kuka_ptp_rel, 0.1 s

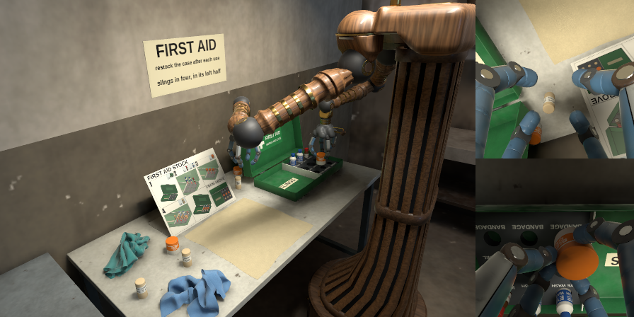R joints 74 64 -129 137 45 -86 35, 366 -223 946, 0 0 -100, 78 62 0, 33, tips 0 -8 177, 45 -1 178, -1 44 178, -10 2 178. L joints 58 66 -99 113 64 -92 -19, 593 239 1029, 0 0 -100, -25 97 0, 66, tips 0 43 179, 43 0 179, 0 -43 179, -42 0 179. Torso joints 529. Base. Camera -278 1429 1678, 56 -73 -40, -81 -59 -5

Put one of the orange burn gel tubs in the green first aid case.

R: PTP_REL {A1 1.14, A2 1.35, A3 0.66, A4 -1.16, A5 1.38, A6 1.57, A7 -2.41}
R: GRIP(18.1)
L: GRIP(65.7)
